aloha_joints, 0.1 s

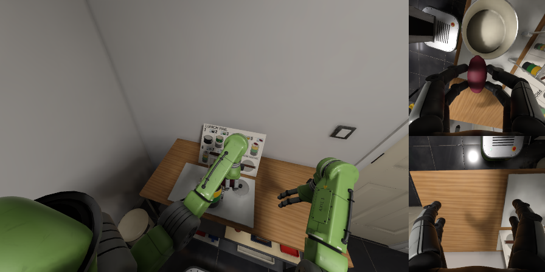R joints 14 -23 92 45 117 151 13, 467 -294 217, 0 0 -100, 0 100 0, 126, tips 18 -74 147, 18 74 147, -18 74 147, -18 -74 147. L joints -24 -6 77 48 76 -165 -64, 481 12 237, 0 -1 -100, 96 28 0, 31, tips 18 23 147, 18 -23 147, -18 -23 146, -18 22 146. Torso joints 835. Base. Camera 115 23 830, 72 22 -65, 29 -96 0
[-0.428, -0.110, 1.349, 0.836, 1.321, -2.877, -1.113, 0.24, 0.018, 0.023, 0.147, 0.018, -0.023, 0.147, -0.018, -0.023, 0.146, -0.018, 0.022, 0.146, 0.245, -0.405, 1.606, 0.788, 2.049, 2.635, 0.233, 1.00, 0.018, -0.074, 0.147, 0.018, 0.074, 0.147, -0.018, 0.074, 0.147, -0.018, -0.074, 0.147, 0.835, 0.000, 0.000, 0.000]

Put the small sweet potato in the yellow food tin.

[-0.327, -0.208, 1.438, 0.839, 1.324, -2.887, -1.373, 0.12, 0.018, 0.018, 0.146, 0.018, -0.016, 0.145, -0.018, -0.016, 0.145, -0.018, 0.016, 0.144, 0.244, -0.406, 1.605, 0.789, 2.049, 2.635, 0.234, 1.00, 0.018, -0.074, 0.147, 0.018, 0.074, 0.147, -0.018, 0.074, 0.147, -0.018, -0.074, 0.147, 0.835, 0.000, 0.000, 0.000]
